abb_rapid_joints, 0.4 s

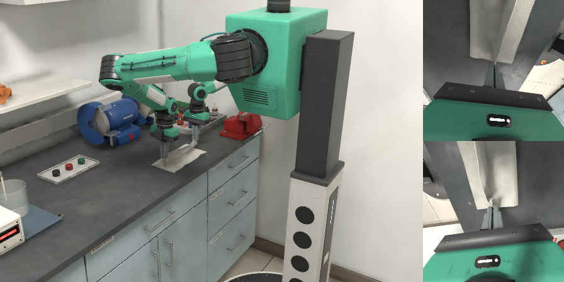R joints 58 46 -92 100 66 -65 -33, 514 -221 61, 0 10 -100, 100 0 0, 2. L joints 79 8 -121 86 79 -62 -6, 515 4 63, 0 9 -100, -100 1 0, 2. Torso joints 801. Base. Camera -520 1298 832, 49 -78 -39, -85 -53 1
T_ROB_R: MoveAbsJ [58.3,46.2,-92.2,99.8,65.9,-65.2,-32.5], vmax, fine, tool0;
T_ROB_R: g_MoveTo 2.0;
T_ROB_L: MoveAbsJ [79.5,8.3,-121.4,86.5,78.8,-62.1,-5.6], vmax, fine, tool0;
T_ROB_L: g_MoveTo 1.6;
Set_torso [800.5];
Set_base [0.0,0.0,0.0];

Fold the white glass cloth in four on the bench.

T_ROB_R: MoveAbsJ [55.1,46.7,-93.4,100.9,62.1,-62.8,-30.3], vmax, fine, tool0;
T_ROB_R: g_MoveTo 0.0;
T_ROB_L: MoveAbsJ [76.7,7.8,-122.9,87.5,75.1,-60.8,-1.9], vmax, fine, tool0;
T_ROB_L: g_MoveTo 0.0;
Set_base [0.0,-0.2,0.0];
